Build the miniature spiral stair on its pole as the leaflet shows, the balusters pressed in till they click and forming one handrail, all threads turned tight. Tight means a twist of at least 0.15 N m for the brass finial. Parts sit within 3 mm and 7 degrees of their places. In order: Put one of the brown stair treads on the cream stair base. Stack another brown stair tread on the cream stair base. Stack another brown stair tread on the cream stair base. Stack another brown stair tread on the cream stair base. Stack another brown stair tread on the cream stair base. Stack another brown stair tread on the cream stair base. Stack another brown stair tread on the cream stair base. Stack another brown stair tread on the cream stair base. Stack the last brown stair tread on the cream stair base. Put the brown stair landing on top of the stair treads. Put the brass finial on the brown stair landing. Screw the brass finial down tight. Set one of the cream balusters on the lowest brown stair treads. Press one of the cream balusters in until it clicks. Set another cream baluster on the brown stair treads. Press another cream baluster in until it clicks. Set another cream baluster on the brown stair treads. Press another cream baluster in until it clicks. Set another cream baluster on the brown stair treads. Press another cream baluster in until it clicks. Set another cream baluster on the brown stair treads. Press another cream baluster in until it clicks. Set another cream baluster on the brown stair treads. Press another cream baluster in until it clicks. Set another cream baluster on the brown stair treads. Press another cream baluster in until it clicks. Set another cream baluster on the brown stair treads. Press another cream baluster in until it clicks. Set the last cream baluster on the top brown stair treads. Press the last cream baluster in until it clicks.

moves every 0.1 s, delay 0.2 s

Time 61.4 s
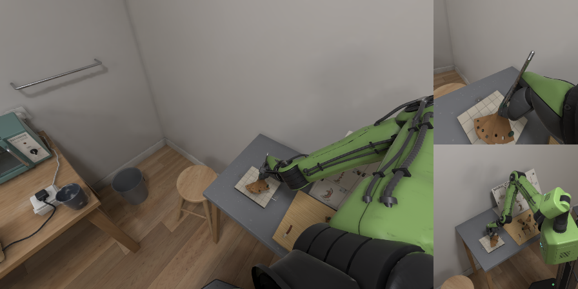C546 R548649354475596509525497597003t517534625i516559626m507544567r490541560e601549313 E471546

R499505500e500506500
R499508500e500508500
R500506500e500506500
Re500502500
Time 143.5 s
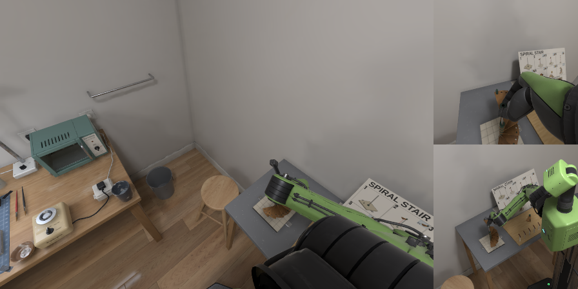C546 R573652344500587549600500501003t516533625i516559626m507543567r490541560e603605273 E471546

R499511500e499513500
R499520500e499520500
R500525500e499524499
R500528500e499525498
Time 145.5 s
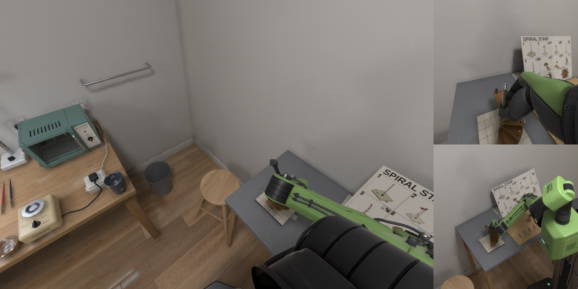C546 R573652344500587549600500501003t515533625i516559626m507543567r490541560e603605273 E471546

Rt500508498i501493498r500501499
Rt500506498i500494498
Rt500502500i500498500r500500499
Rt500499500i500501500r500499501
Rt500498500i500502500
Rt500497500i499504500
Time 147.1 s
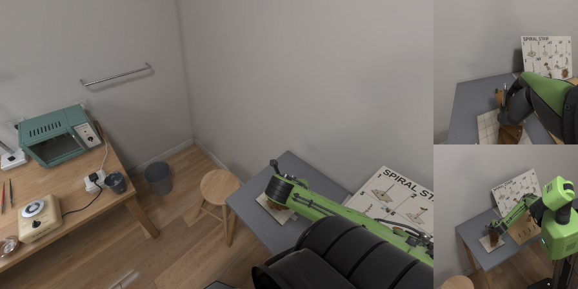C546 R573652344500587549600500501020t515524625i515574625m506543573r490541565e603605273 E471546

Ri499498500
Ri499497501
Ri500496501
R500498500i500496500
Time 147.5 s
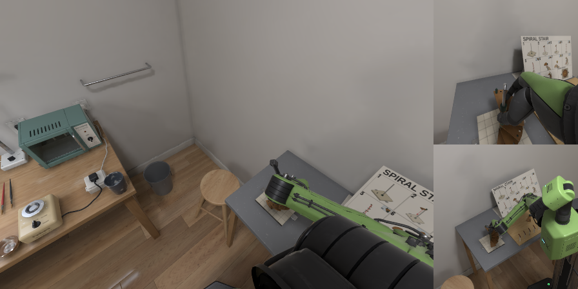C546 R573652344500587549600500501020t515524625i515574625m506543574r490540566e603605273 E471546

R499492500i500495500e499493500
R499483500i500497499e499484500
R500475500i500499500e500477501
R500471500e501475502
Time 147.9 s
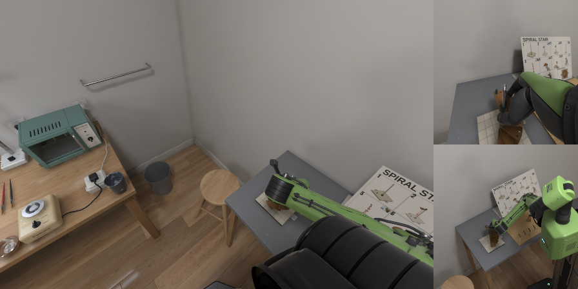C546 R573652343500587549600500501018t515524625i515569626m506543574r490540566e603605272 E471546

R501473500e500476502
R501475500e500477501
R501477500e500478500
R500477500e500478500
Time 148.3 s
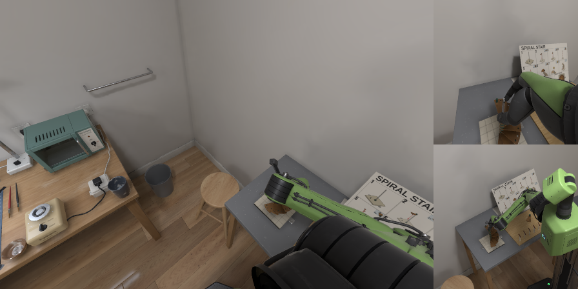C546 R573650343501587549600499501018t515524625i515570626m506543574r490540566e603604273 E471546

R500481500e499479499
R501487500e499484498
hold
hold
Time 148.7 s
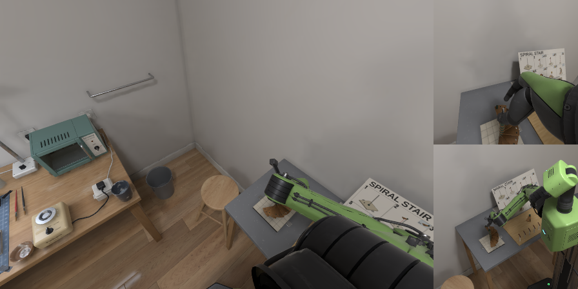C546 R573652344500587549600499501018t515524625i515570626m506543574r490540566e603604273 E471546

hold
R499500500500500500500
hold
B500500499
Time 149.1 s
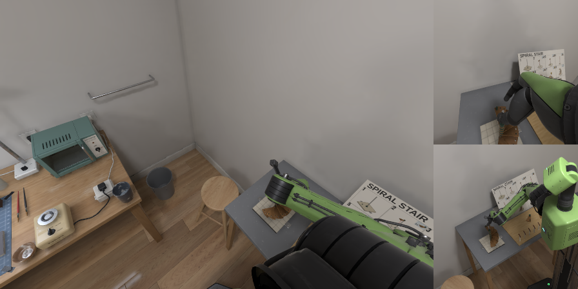C546 R573652343500587549600500501018t515524625i515570626m506543574r490540566e603605272 E471546

B500500494
B500500484
B500500473
B500500464
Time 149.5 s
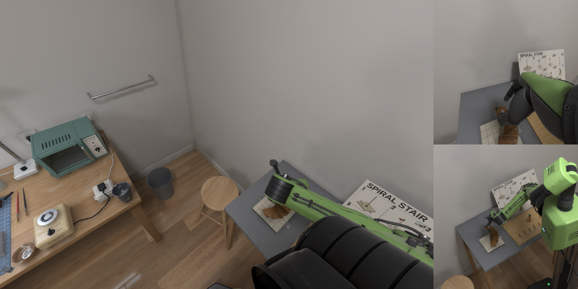C546 R573652343500587549600500501018t515524625i515570626m506543574r490540566e603605272 E471546

R501499499 B500500455
B500500447
R500500499 B500500440
R500500499 B500500434
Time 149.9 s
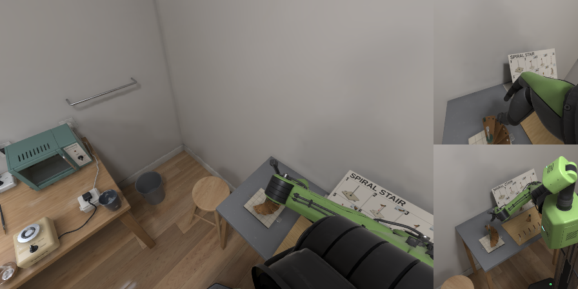C546 R573652343500587549600499501018t515524625i515570626m506543574r490540566e604605270 E471546

B500500428
B500500423
R501500499500501500500 B500500419
B500500417
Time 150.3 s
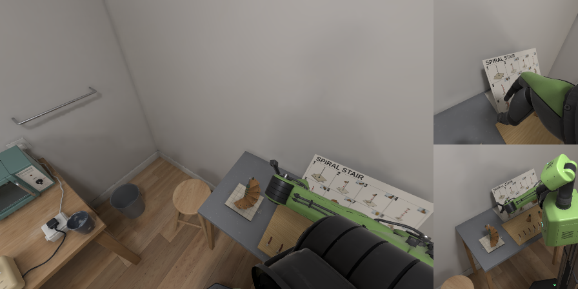C546 R573652343500587549600499501018t515524625i515570626m506543574r490540566e604604269 E471546

B500500417
B500500417
B500500418
B500500420
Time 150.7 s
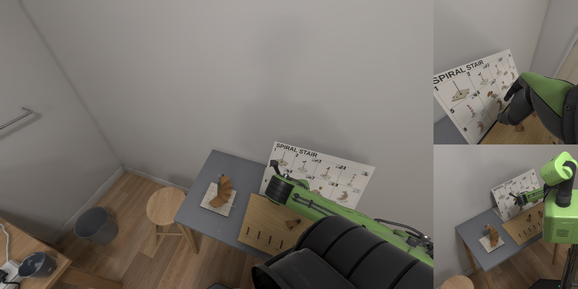C546 R573652343500587549600499500018t515524625i515570626m506543574r490540566e603605272 E471546

B500500423
B500500428
R499499500 B500500435
B500500441
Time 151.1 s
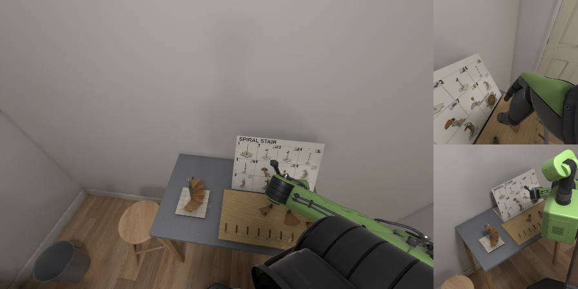C546 R573652343500587549600500500018t515524625i515570626m506543574r490540566e604605270 E471546

B500500448
B500500457
B500500466
R499500501 B500500475
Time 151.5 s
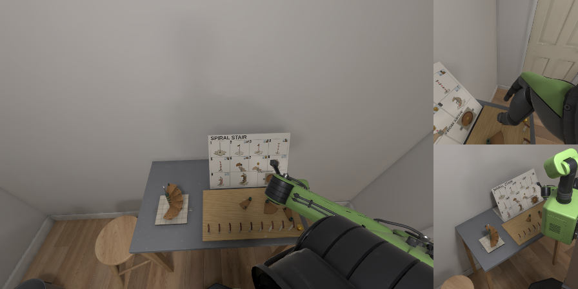C546 R573652343500587549600500500018t515524625i515570626m506543574r490540566e603605271 E471546

B500500485
R499499501500499500500 B500500494
R499499501
hold
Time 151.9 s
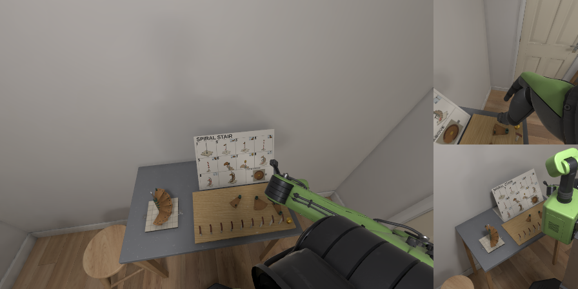C546 R573652343500587549600500500018t515524625i515570626m506543574r490540566e603605273 E471546

hold
R500500500
R500504503500497500500
R500509506499493500500
R500518511498486500500
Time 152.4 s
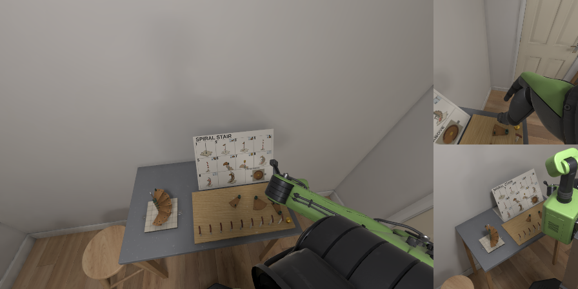C546 R573652344500587549600500501018t515524625i515570626m506543574r490540566e603604273 E471546

R500525515497480501500
R500528515497476501500
R501528513497475501500
R501527509497474501500
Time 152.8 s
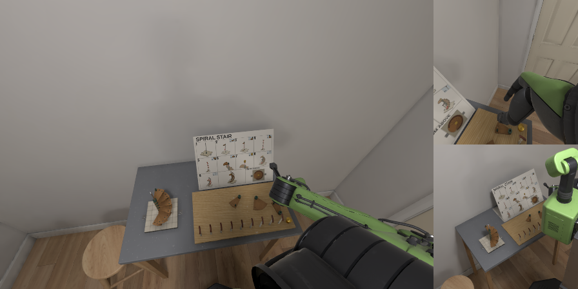C546 R573662349486589543596501528018t515524625i515570626m506543574r490540566e606601272 E471546

R502525506497474501500
R504524502498474501500
R504522499498474501500
R505519496498475501500
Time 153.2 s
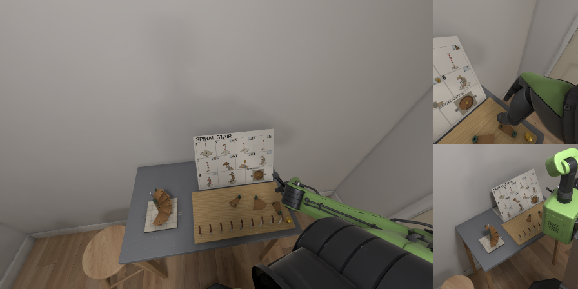C546 R573672352473590533582503557018t515524625i515570626m506543574r490540566e609596271 E471546

R506517494499475501500
R507515491499475501500
R507512487499475502500
R507509485500476502500
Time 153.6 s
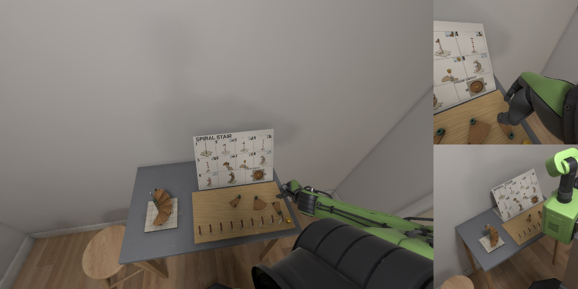C546 R575680350462591518555506583018t515524625i515570626m506543574r490540566e612590271 E471546

R508506485500479502500
R506503488500484502500
R504501491500489501500
R502500495
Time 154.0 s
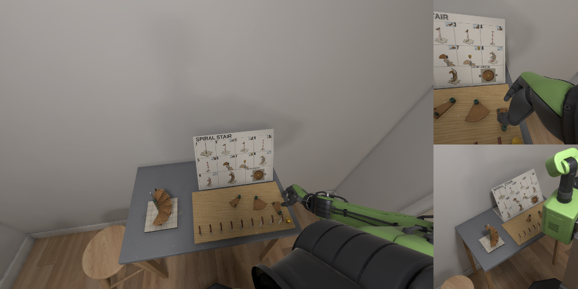C546 R578684343456590504525508596018t515524625i515570626m506543574r490540566e614586271 E471546

R500499499500498500500
hold
hold
R500500500
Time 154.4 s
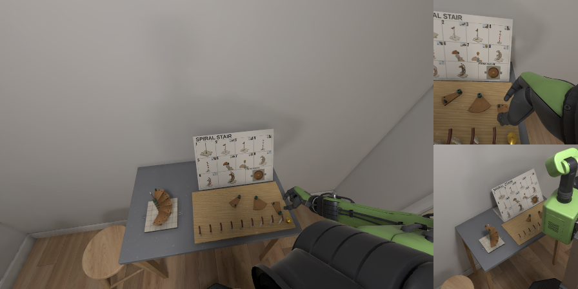C546 R578684341455590501518508598018t515524625i515570626m506543574r490540566e615585271 E471546

hold
R500502500
R500509500e500509500
R500517500e500518500
R500524500e499525497
R500526501e498528496
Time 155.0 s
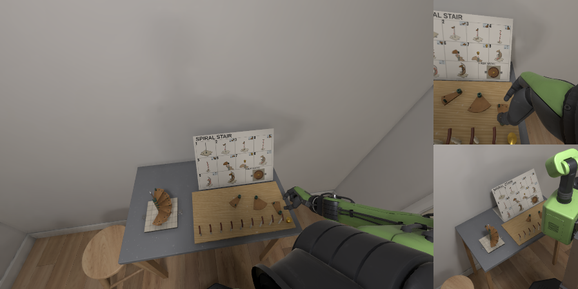C546 R579684341455590501518508598018t515524625i515570626m506543574r490540566e615586271 E471546

R499525501e499526498
R499520500e501519503
R499512500e501511503
hold
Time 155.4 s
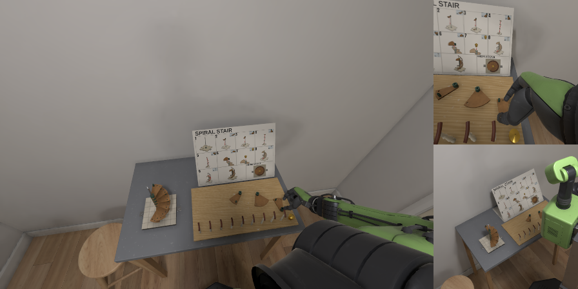C546 R578684341455589502518507598018t515524625i515570626m506543574r490540566e614587271 E471546

hold
hold
hold
hold
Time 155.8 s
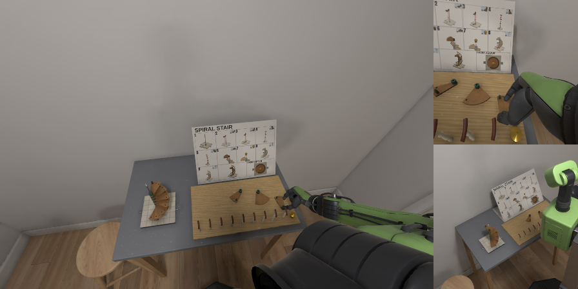C546 R578684341455590501518508598018t515524625i515570626m506543574r490540566e615585271 E471546

R501503499500501501500
R501506497501501501500
R501510496502501500500
R501513497503502500500
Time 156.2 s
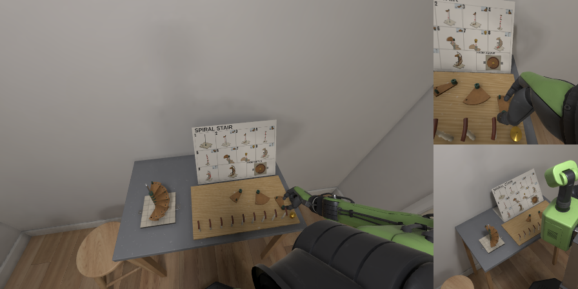C546 R579685341455589502519507598018t515524625i515570626m506543574r490540566e614587270 E471546

R502514498503502500500
R501514499503501500500
R500511500502501500500
R499507500501501500500
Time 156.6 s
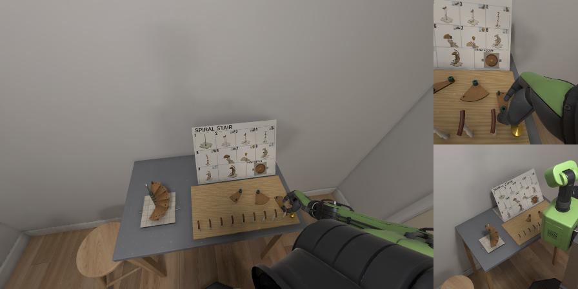C546 R580690340455589506521503598018t515524625i515570626m506543574r490540566e611595265 E471546

R500503500
hold
hold
Rt500506500i500495500
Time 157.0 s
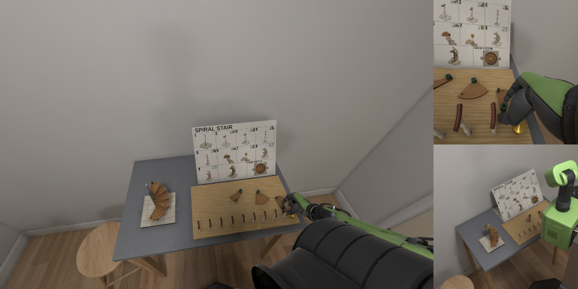C546 R579692340455589509522501598018t515524625i515569626m506543574r490540566e610597264 E471546

Rt500507500i500494500
Ri500494500
Rt500506499i500493499
Rt500506499i500493499
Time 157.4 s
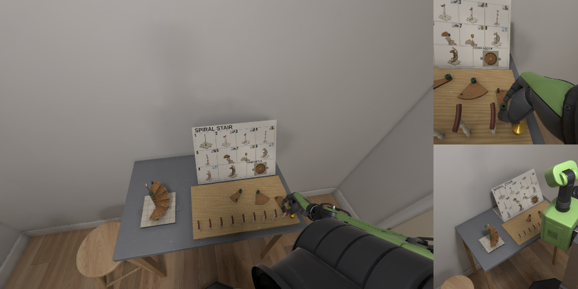C546 R579692340455589509522501598009t515530625i515565626m506543574r490540566e610597264 E471546

Rt500501500i500494500
Ri500495500
Ri501495500
Ri501493500
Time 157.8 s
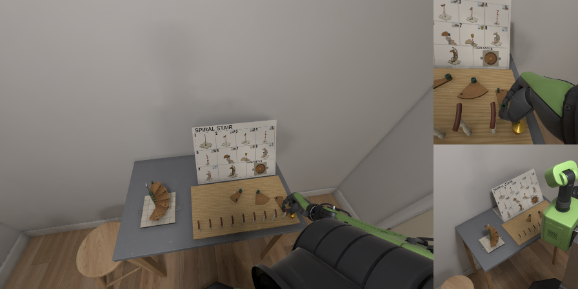C546 R580692340455589509522501598005t515531625i516559626m506543574r490540566e610597264 E471546

Rt501504499i501497499
Rt501510497i501494497m500500499r500500498
R499501499t501514496i501491496m500500497r500500497
Rt501512497i501492497
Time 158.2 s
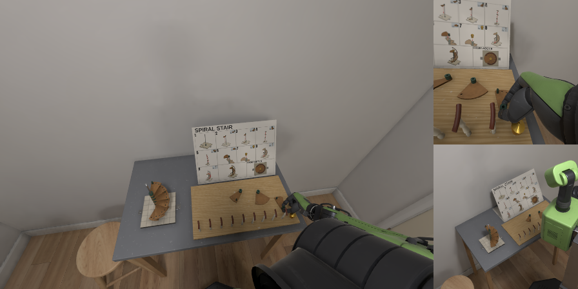C546 R580692340455589509522501598004t515531625i516557626m506543574r490540566e610597264 E471546

Rt501509498m500500497r500500497
Rt501510497m500500497r500500497
Rt502511497i502490497m500500497
Rt502512497m500500497r500500497
R499499500m500500497
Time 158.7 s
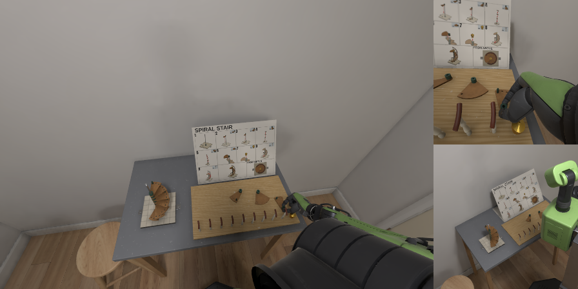C546 R579692340455589509522501598004t515532625i516557626m506544570r490541562e609597264 E471546

R499495500i501490496m500500497r500501497e500495500
R500488500t501509498i501491497m500500497r500501497e500487500
R500479500t500506498i500494498m500500497r500501498e502479502
R499473499t500505498i500495498m500501499r500501500e503472503
